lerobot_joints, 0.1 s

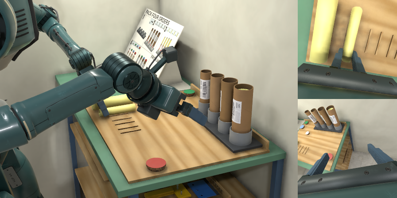R joints -3 66 7 117 -99 54 -15, 474 -328 262, 64 44 -64, 57 -82 1, 110. L joints 35 61 -80 125 27 -71 -96, 339 241 29, 32 5 -95, 17 -98 1, 25. Torso joints 479. Base. Camera 265 -1173 656, 15 91 -38, 98 -17 -3
{"right_j1.pos": -3.1, "right_j2.pos": 66.3, "right_j3.pos": 6.9, "right_j4.pos": 117.0, "right_j5.pos": -98.6, "right_j6.pos": 54.1, "right_j7.pos": -14.8, "right_grip.pos": 100, "left_j1.pos": 35.2, "left_j2.pos": 60.7, "left_j3.pos": -79.7, "left_j4.pos": 124.6, "left_j5.pos": 26.6, "left_j6.pos": -71.0, "left_j7.pos": -96.4, "left_grip.pos": 23, "t1.pos": 479.3, "forward.pos": 0.0, "left.pos": 0.0, "turn_left.pos": 0.0}

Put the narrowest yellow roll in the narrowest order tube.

{"right_j1.pos": -3.1, "right_j2.pos": 66.3, "right_j3.pos": 6.9, "right_j4.pos": 117.0, "right_j5.pos": -98.6, "right_j6.pos": 54.1, "right_j7.pos": -14.8, "right_grip.pos": 100, "left_j1.pos": 35.5, "left_j2.pos": 61.0, "left_j3.pos": -79.1, "left_j4.pos": 125.7, "left_j5.pos": 27.1, "left_j6.pos": -72.1, "left_j7.pos": -95.5, "left_grip.pos": 18, "t1.pos": 479.4, "forward.pos": 0.0, "left.pos": 0.0, "turn_left.pos": 0.0}
